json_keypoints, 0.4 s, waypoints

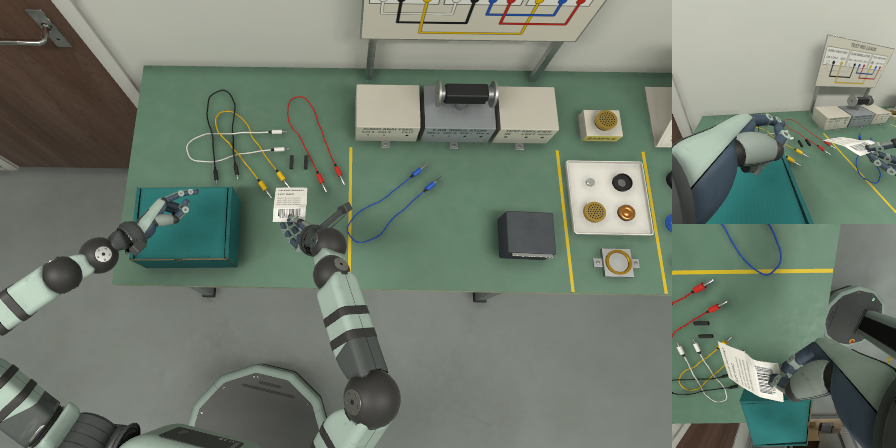R 614 -54 197, 56 75 -36, -34 -18 -92, 0, tips 14 35 104, 18 42 105, 6 42 104, -11 39 102. L 560 149 254, 22 -80 -56, -96 -27 -1, 0, tips 28 -65 79, 25 -93 102, 5 -34 54, -8 -32 49. Base. Camera 337 -225 1260, 26 6 -96, 22 -98 0
{"right": {"points": [547.4, -143.5, 240.2, 617.8, -51.7, 206.6, 611.0, -55.4, 188.2], "thumb": [14.3, 35.2, 103.5], "index": [17.8, 41.7, 105.4], "middle": [6.0, 42.2, 104.3], "ring": [-10.7, 38.6, 102.4]}, "left": {"points": [532.7, 244.5, 321.7, 549.9, 146.4, 254.0, 569.1, 151.7, 254.2], "thumb": [27.6, -65.5, 79.4], "index": [24.5, -92.9, 101.9], "middle": [4.5, -34.1, 54.2], "ring": [-8.0, -31.7, 49.4]}, "base": [0.0, 0.0, 0.000]}

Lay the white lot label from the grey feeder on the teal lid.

{"right": {"points": [547.8, -144.5, 239.7, 618.2, -52.7, 206.4, 611.3, -56.3, 187.9], "thumb": [20.4, 65.4, 85.4], "index": [15.1, 19.8, 93.4], "middle": [4.3, 32.2, 98.3], "ring": [-10.6, 38.5, 102.3]}, "left": {"points": [533.1, 243.3, 321.7, 550.3, 145.3, 253.9, 569.5, 150.6, 254.1], "thumb": [27.6, -66.0, 79.2], "index": [24.7, -93.5, 101.6], "middle": [4.4, -33.5, 54.4], "ring": [-7.9, -31.7, 49.3]}, "base": [-29.9, 74.3, 0.001]}
